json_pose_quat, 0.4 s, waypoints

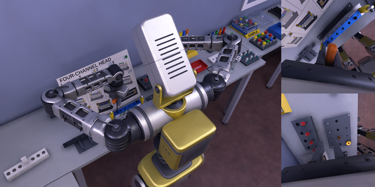R 408 -289 173, 0 0 -100, -100 -3 0, 26. L 349 67 192, 0 0 -100, -83 -56 0, 15. Base. Camera -383 428 1216, 54 -37 -76, -53 -84 3
{"right": {"position": [0.408, -0.289, 0.173], "rotation": [0.001, 0.718, -0.696, 0.000], "gripper": 0.026}, "left": {"position": [0.349, 0.067, 0.192], "rotation": [0.001, -0.883, 0.469, 0.002], "gripper": 0.015}, "base": [0.000, 0.000, 0.000]}

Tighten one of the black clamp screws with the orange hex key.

{"right": {"position": [0.408, -0.289, 0.172]}, "left": {"position": [0.349, 0.066, 0.199], "rotation": [0.002, -0.861, 0.508, -0.001], "gripper": 0.000}}
